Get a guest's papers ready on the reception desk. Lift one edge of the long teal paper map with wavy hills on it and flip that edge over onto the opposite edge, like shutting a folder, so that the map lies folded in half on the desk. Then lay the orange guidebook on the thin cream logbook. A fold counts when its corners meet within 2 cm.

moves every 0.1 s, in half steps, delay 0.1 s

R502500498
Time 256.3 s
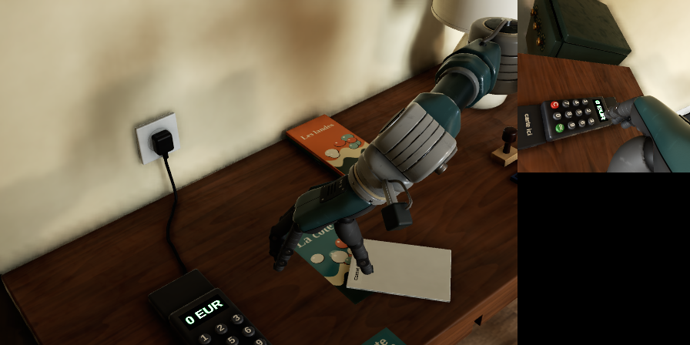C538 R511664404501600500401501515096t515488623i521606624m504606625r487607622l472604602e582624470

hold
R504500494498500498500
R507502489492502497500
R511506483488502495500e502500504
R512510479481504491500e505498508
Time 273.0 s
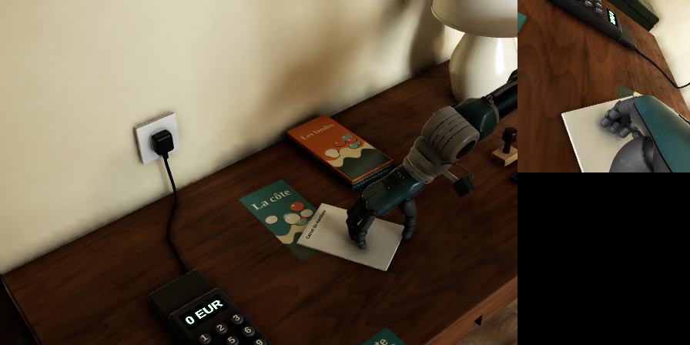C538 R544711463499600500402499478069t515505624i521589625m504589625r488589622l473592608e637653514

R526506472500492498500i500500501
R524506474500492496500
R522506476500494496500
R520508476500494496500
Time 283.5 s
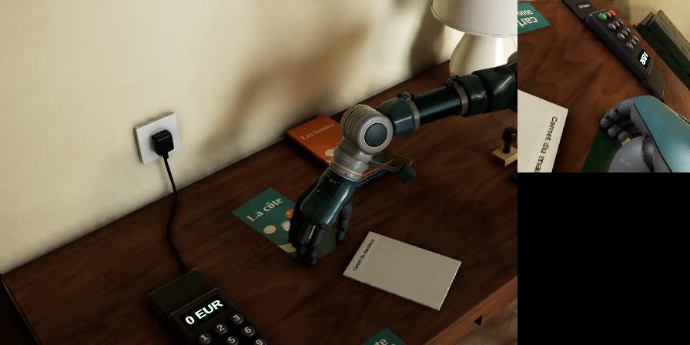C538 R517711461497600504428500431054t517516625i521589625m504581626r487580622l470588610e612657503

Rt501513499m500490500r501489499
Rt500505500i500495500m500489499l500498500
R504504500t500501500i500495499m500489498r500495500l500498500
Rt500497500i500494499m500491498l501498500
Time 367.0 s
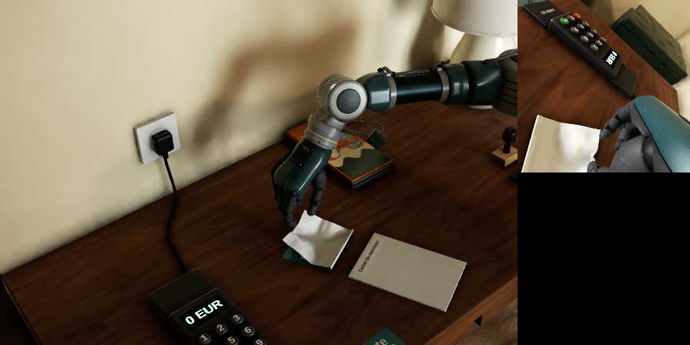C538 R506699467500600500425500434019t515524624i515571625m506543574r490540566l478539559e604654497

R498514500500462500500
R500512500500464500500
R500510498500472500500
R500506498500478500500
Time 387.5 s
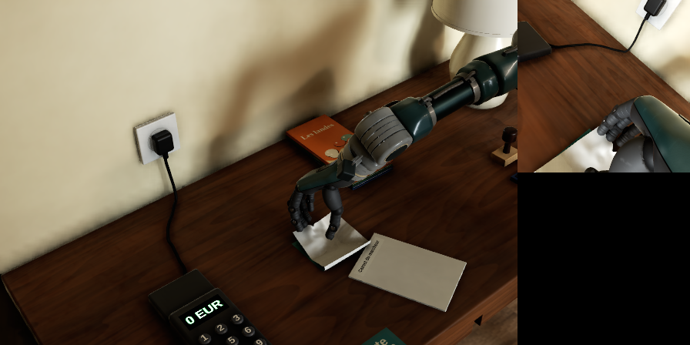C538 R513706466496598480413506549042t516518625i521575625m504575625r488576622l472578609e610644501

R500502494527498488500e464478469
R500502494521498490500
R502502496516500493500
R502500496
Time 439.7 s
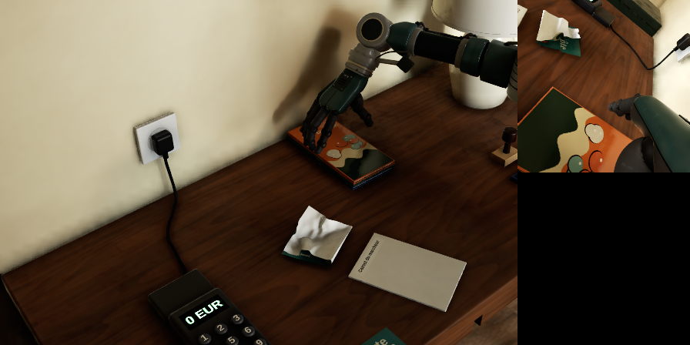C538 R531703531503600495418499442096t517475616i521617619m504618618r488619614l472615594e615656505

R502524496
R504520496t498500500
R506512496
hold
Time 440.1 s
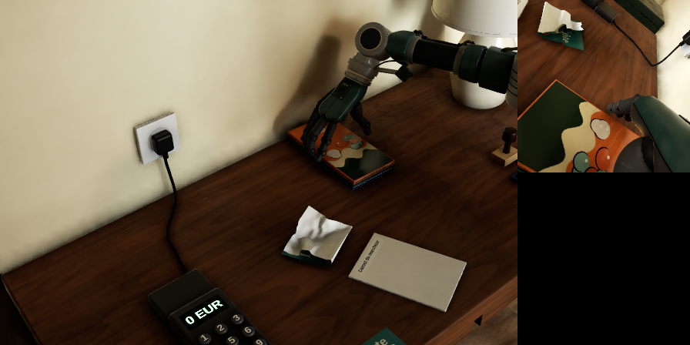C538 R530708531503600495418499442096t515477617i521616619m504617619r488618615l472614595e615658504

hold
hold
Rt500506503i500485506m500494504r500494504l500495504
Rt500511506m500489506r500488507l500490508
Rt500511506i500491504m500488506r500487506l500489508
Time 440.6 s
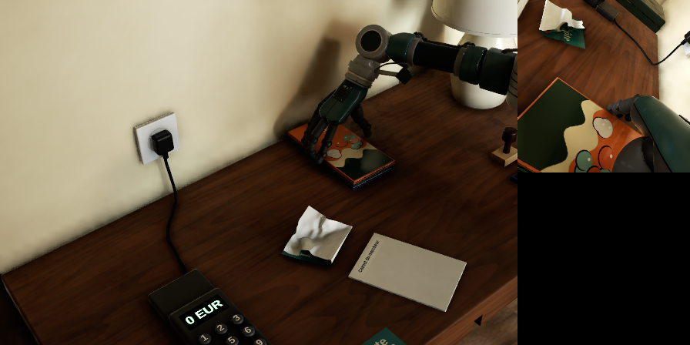C538 R531709531503600495418499442096t515479618i521609623m504615621r488615617l472612597e615659505

R504498496502502500500t501505503m500500499r500490503
Rt501503500i500499500m500503498
Rt501505500i500496501m500504498
Rt501504500
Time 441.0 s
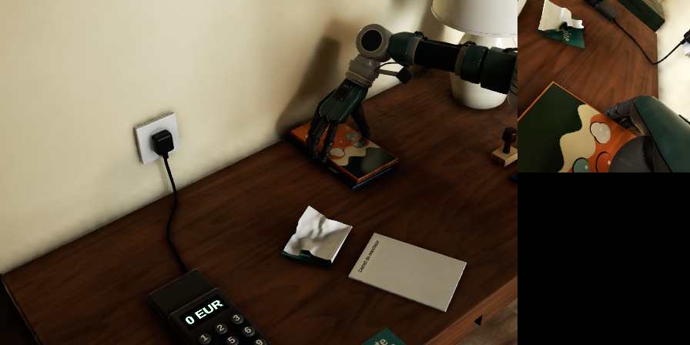C538 R531709531503600496418500443096t515481620i521605624m504610622r488604621l472603603e616658505

Rt500508502i500493502m500496502r500498501l500497502
Ri500492502r500497501
hold
Rt499505502r500497501
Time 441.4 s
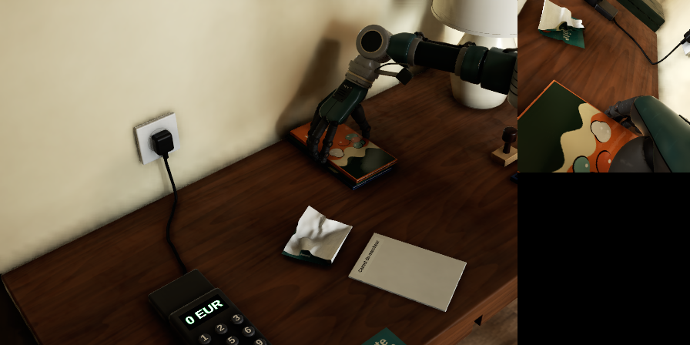C538 R531709531503600496418500443096t515483620i521605624m504607624r488604621l472600605e616659505

hold
hold
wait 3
R502498496
R502496496
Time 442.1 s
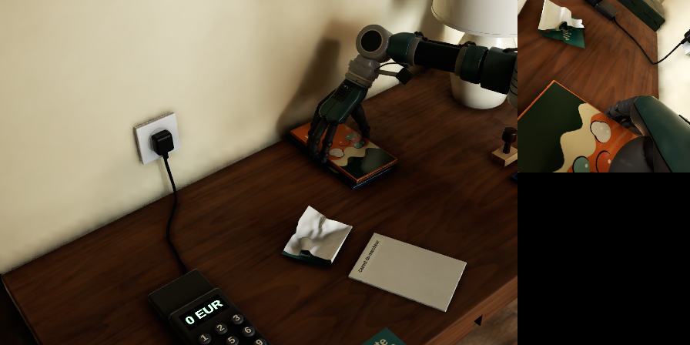C538 R531709531503600496418500443096t515483621i521604624m504607624r488604622l472600605e616658505

R504494496
R504492496
R504492496t498505501
R504490496
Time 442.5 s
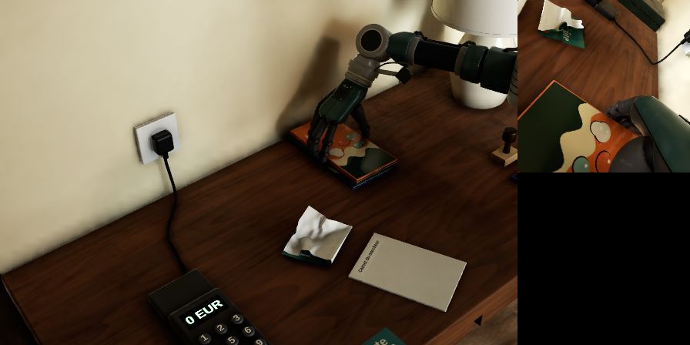C538 R531708531503600496418500443096t515483621i521604624m504607624r488604622l472600605e616658505

R504488496
R504488498
R502488496
R502490496
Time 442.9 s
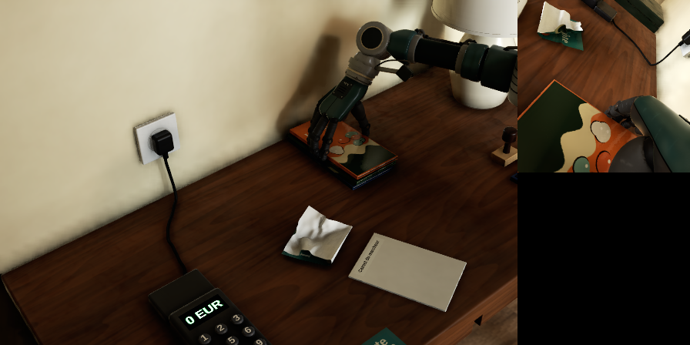C538 R531707531503600496418500443096t515483621i521604624m504607624r488604622l472600605e616658505

hold
hold
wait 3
R506498494
hold
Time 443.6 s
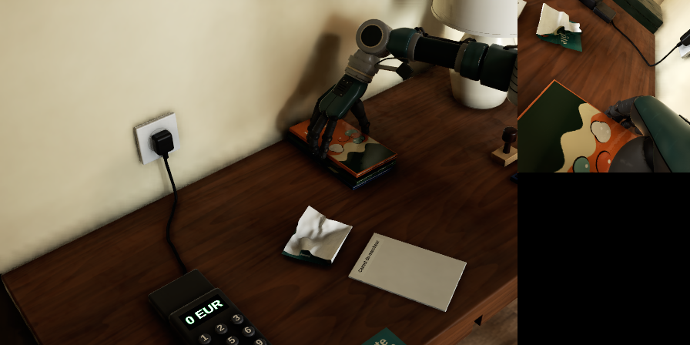C538 R530706531503600496418500443096t515483621i521604624m504607624r488604622l472600605e616657505

hold
Rt500504501i499492502
hold
hold
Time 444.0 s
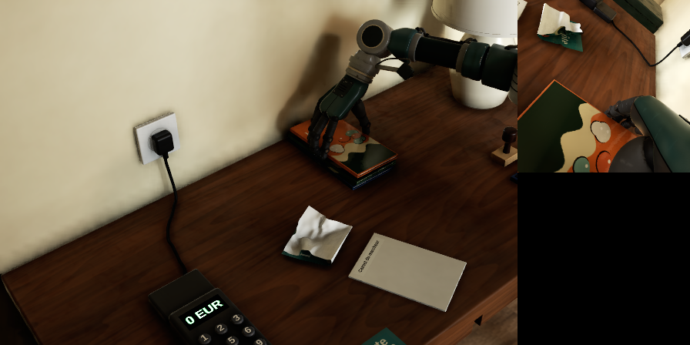C538 R531706531503600496418500443096t515483620i521604624m504607624r488604622l472600605e616657505

R504490494
R505484490500498502500
R504476472500494502500e507488508
R500472452500490500500
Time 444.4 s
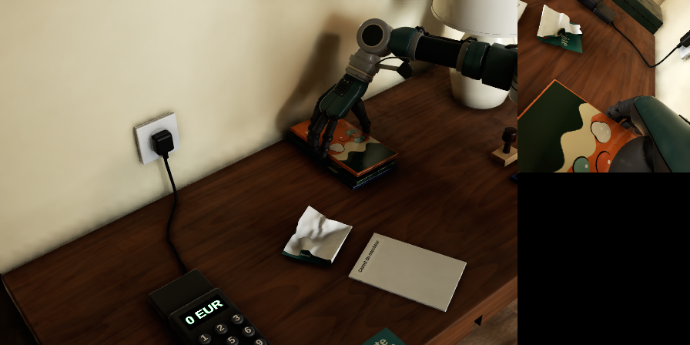C538 R531705530502600496418500443096t515483620i521604624m504607624r488604622l472600605e617657506

R493476436500486500500
R489484431500484500500
R487492431500484500500
R487492431500484500500
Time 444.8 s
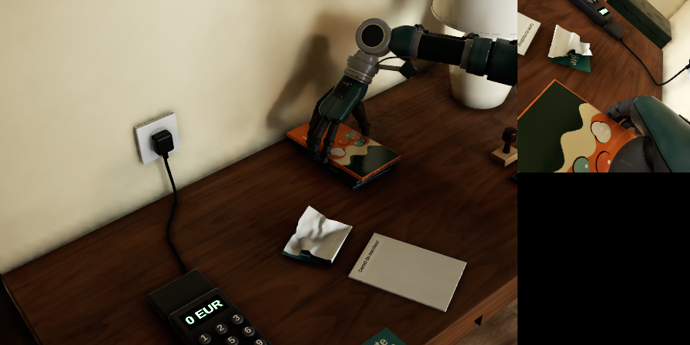C538 R529701520503600496423499436096t515483620i521604624m504607624r488604622l472600605e620655507

R489492431500482500500
R489490429500482500500
R487492431500482500500
R487492431498484502500e479498490
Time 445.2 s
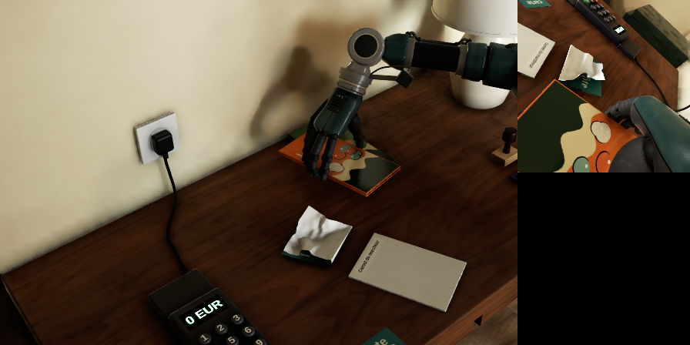C538 R526700506503600496432500427096t515483620i521604624m504607624r488604622l472600605e618656506

R487492431498484502500e477494490
R487492433500484500500
R483494433500484500500
R481494431500486500500t498505501i500492502
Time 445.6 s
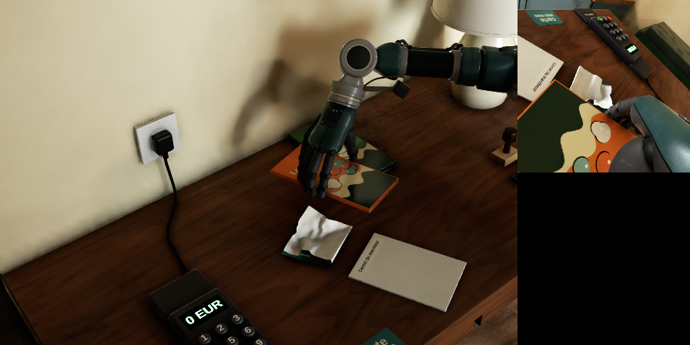C538 R523699491504600496442499419096t515483620i521604624m504607624r488604622l472600605e613655503

R481496431500488500500
R479496433500488500500
R479498433500488500500
R479498435500488502500
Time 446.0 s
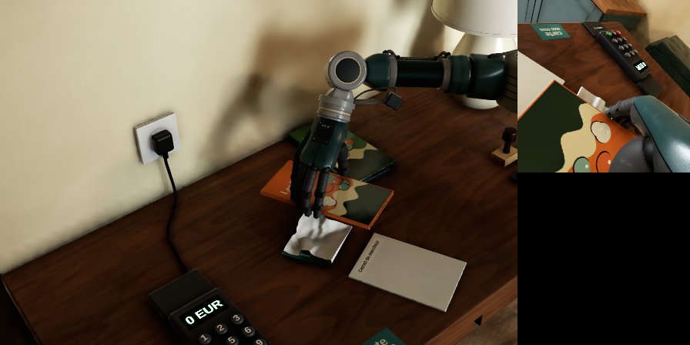C538 R519698480504600497448499414096t514483620i521604624m504607624r488604622l472600605e608656500

R482498441500488502500
R484498449500490500500e472494474
R489498461500494500500
R494496472500496500500
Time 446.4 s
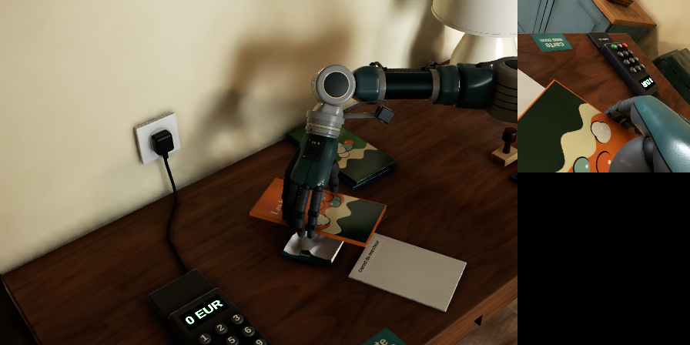C538 R515698468504600497455499410096t514483620i521604624m504607624r488604622l472600605e602656495

R499498486
hold
hold
hold
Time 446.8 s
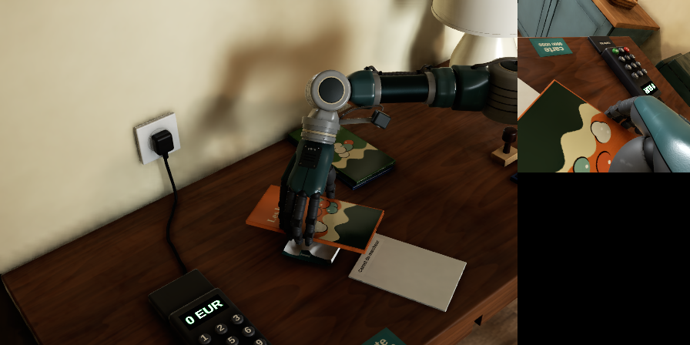C538 R513698465504600497457499410096t514483620i521604624m504607624r488604622l472600605e600655494

hold
hold
R502498498
R500498500
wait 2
Rt500505501
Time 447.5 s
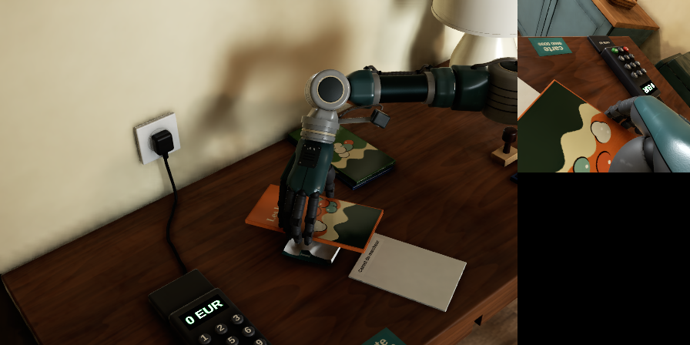C538 R513698465504600497457499410096t515483620i521604624m504607624r488604622l472600605e600655494

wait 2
R504502498
R504506498
R504512498
R502514496
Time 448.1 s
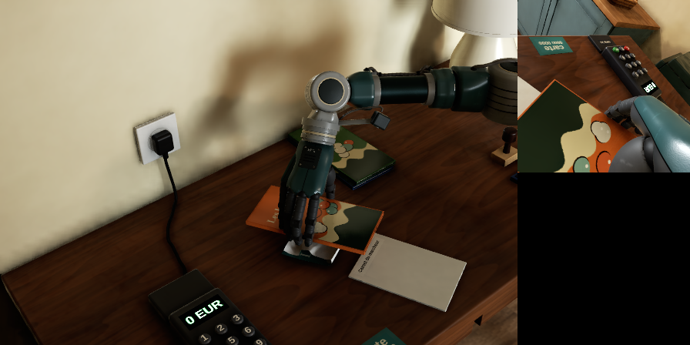C538 R513699465504600497457499410096t515483620i521604624m504607624r488604622l472600605e600656494

hold
hold
R504498498
hold
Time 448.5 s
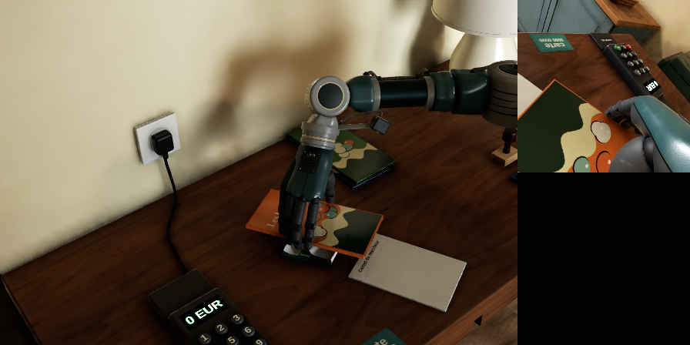C538 R513701465504600497457499410096t515483620i521604624m504607624r488604622l472600605e600657494

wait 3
R502502498
R502506498
R502510498
R502510498
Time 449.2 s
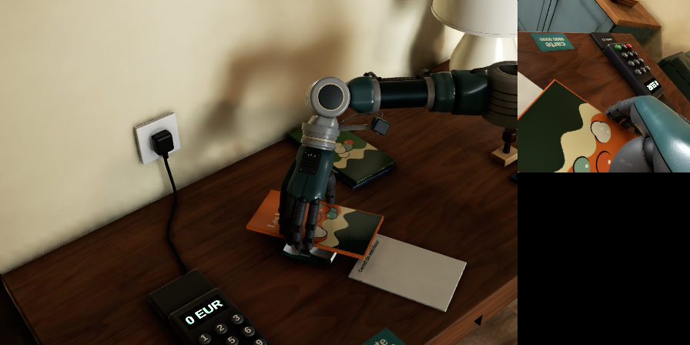C538 R513702465504600497457499410096t515483620i521604624m504607624r488604622l472600605e600657494

R502510498502500500500
R502510498
R502510498
R502510498
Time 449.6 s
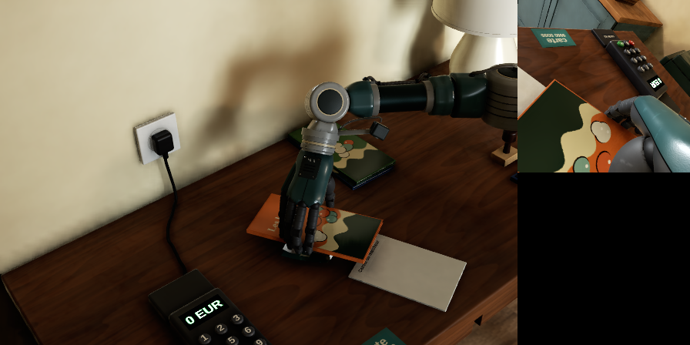C538 R513705465505600497457500410096t515483620i521604624m504607624r488604622l472600605e600658493

R502510498
R504510498
R504510498
R504510498
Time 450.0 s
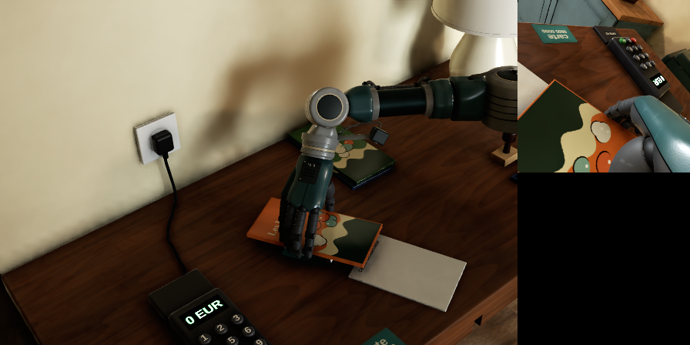C538 R513707465504600497457500410096t515483620i521604624m504607624r488604622l472600605e600660493

R502510498
R502508498
R502508498
R502506498
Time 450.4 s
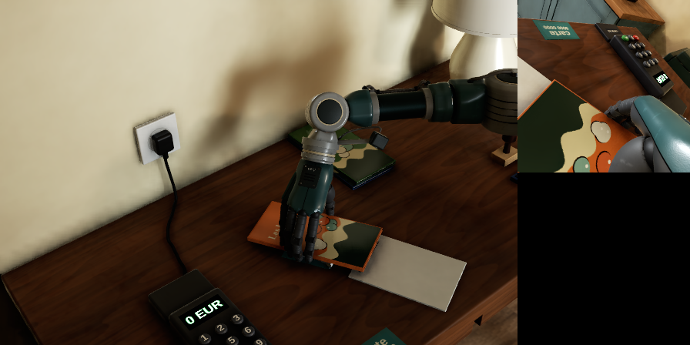C538 R513710465504600497457500410096t515483620i521604624m504607624r488604622l472600605e600661493

hold
Rt500507502m500499500r500499500
hold
hold
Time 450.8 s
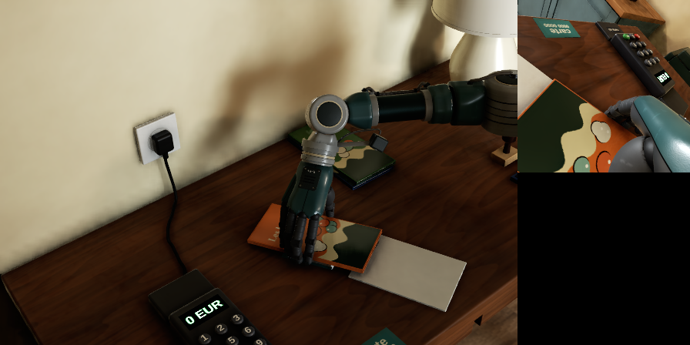C538 R513711465504600497457500410096t515483620i521604624m504606624r488604622l472600605e600661493

R504490498
R504480498
R504460498
R506446496
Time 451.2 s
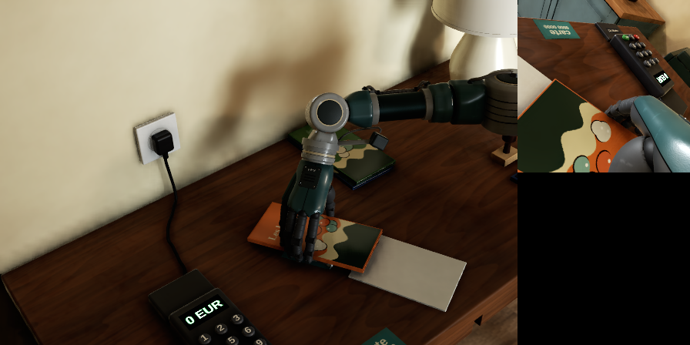C538 R513709466504600498457500410096t516484621i521605624m504606624r488605621l472600605e600660493

R519448489e513478513
R537464479500502500500e528484526
R552482474e543494535
R558492472500504500500e549500537
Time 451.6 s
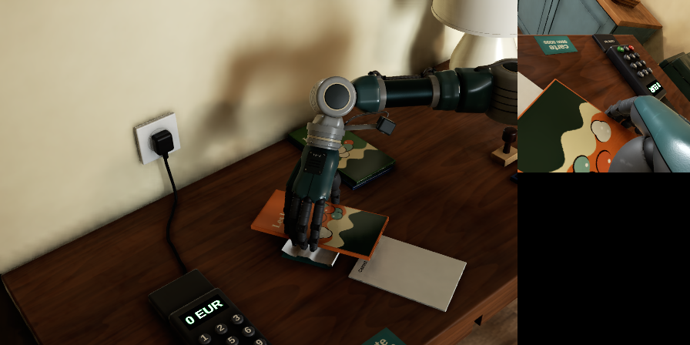C538 R518700463504600498456500410096t516484621i521605624m504606624r488605621l472600605e606656498

R558498470e547500533
R558496470498504500500
R558496470
R556496470500502500500
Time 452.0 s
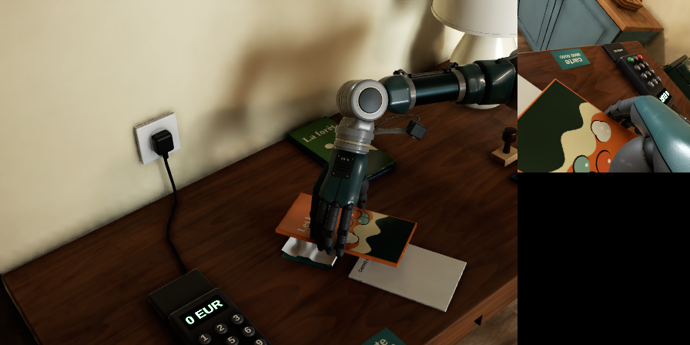C538 R528700458504600497455500411096t516484621i521605624m504606624r488605621l472600605e613656503

R550498472500502500500
R544498477500502500500
R535498483500502500500
R523498488t498505501
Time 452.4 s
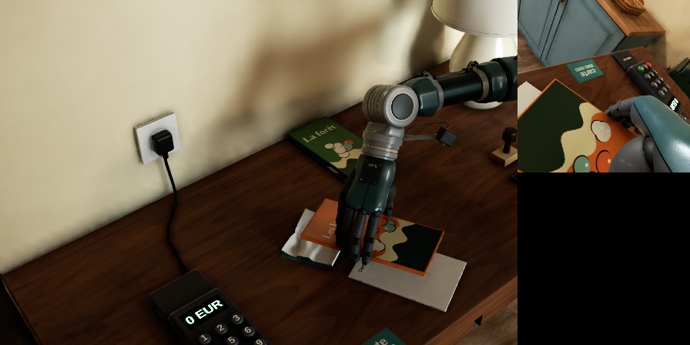C538 R538700453504600497453499412096t516484621i521605624m504606624r488605621l472600605e621656508

R511498491
hold
hold
hold
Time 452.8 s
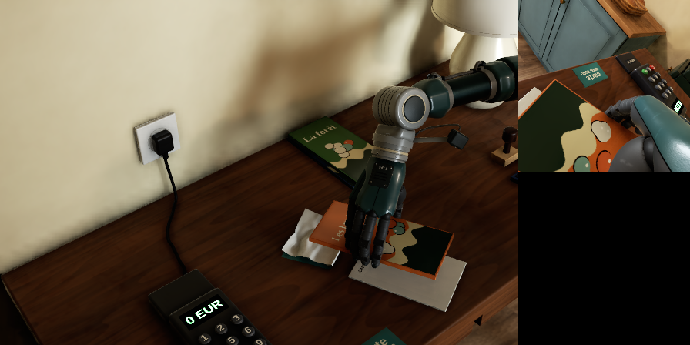C538 R541700452504600497453499412096t515484620i521605624m504606624r488605621l472600605e622656509

R496498500
R488498505
R473500512
R461502519500498500500
R453504521e462498481
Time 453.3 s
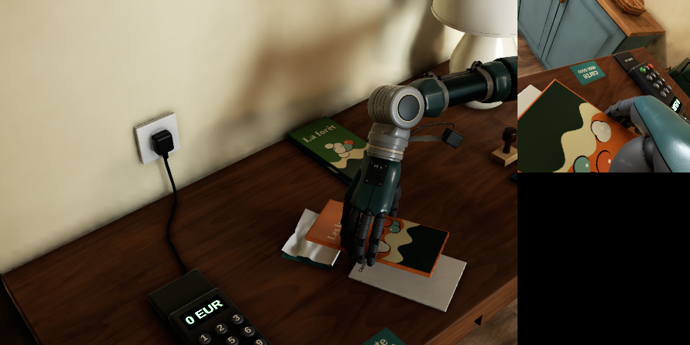C538 R538700453504600497453499412096t515484620i521605624m504606624r488605621l472600605e621656508

R451502522500496500500
R451500522
R454502523
R454504523502498500500
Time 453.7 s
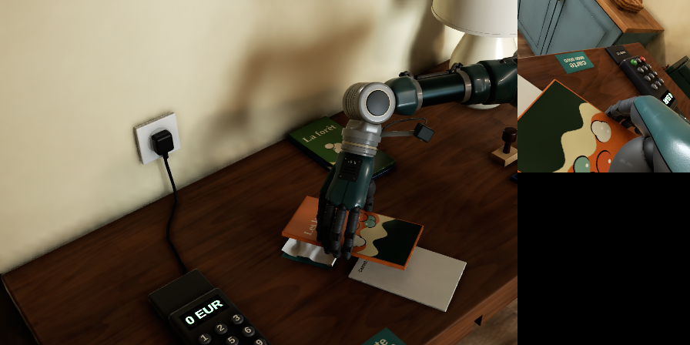C538 R528700458504600497455499411096t515484620i521605624m504606624r488605621l472600605e613656503

R453504521
R453506519500496502500
R457512519
R471522514t500505501
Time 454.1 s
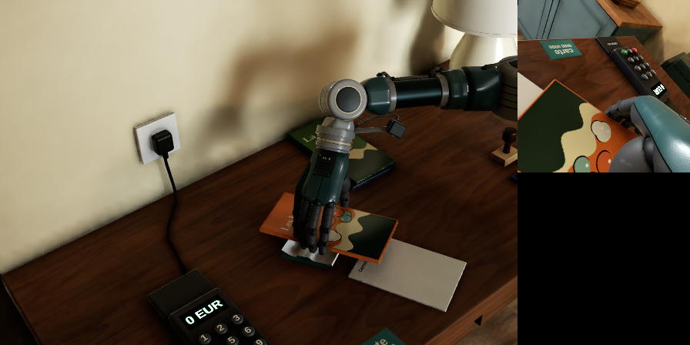C538 R517702464504600497457499410096t515484620i521605624m504606624r488605621l472600605e603658496

R486532507502500500500
R498530500
R502524498
R502512498
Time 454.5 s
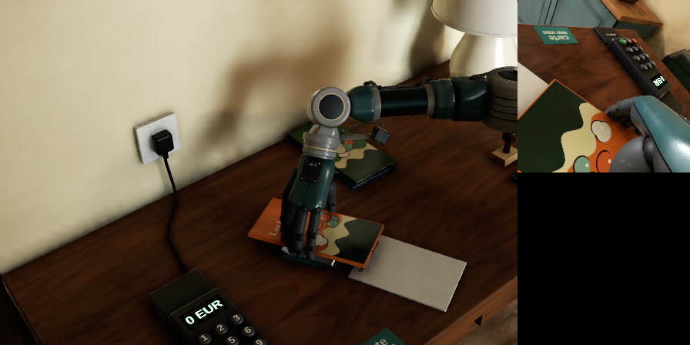C538 R514708465505600497457499410096t515484620i521605624m504606624r488605621l472600605e601661494

hold
hold
hold
R502500498
R502504498e496498496
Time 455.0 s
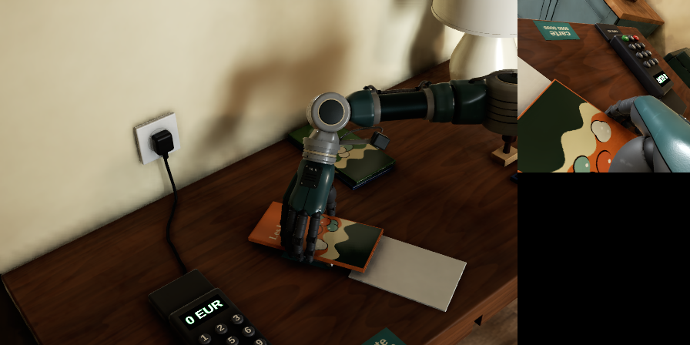C538 R514709465504600497457499410096t515484620i521605624m504606624r488605621l472600605e601661494

R502508498e496498496
R502508496
R504508496500498500500t500507502
R504508496
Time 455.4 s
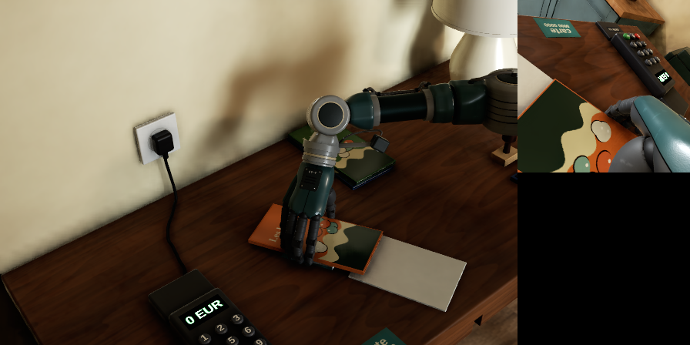C538 R514711465504600497457499410096t515484620i521605624m504606624r488605621l472600605e600661494

R502508498
R502498498
hold
hold
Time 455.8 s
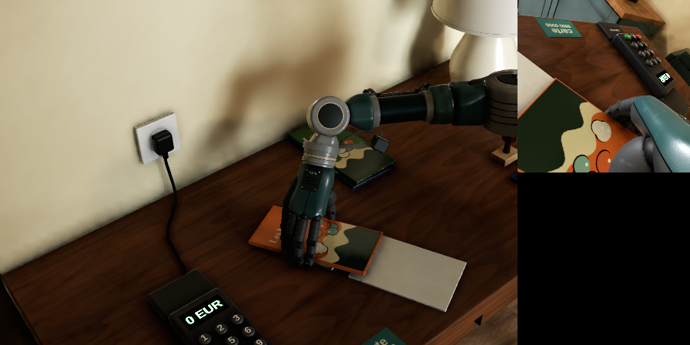C538 R514711465504600497457499410096t516484621i521605624m504606624r488605621l472600605e600661493

hold
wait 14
R504494498
R504486498
R504468498
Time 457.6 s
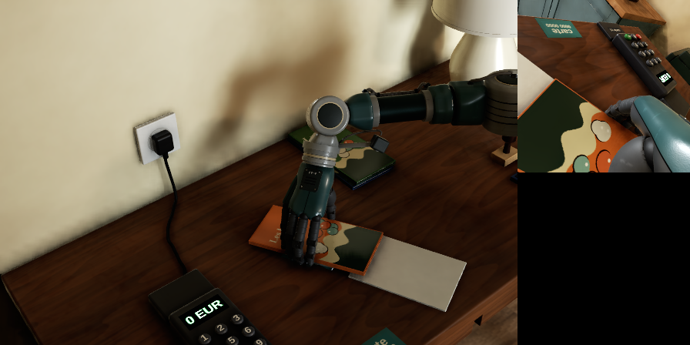C538 R514711465505600497458499409096t516484621i521605624m504606624r488605621l472600605e600661493

R508452493500502500500
R523456486
R541474479500502500500
R550490476500502500500
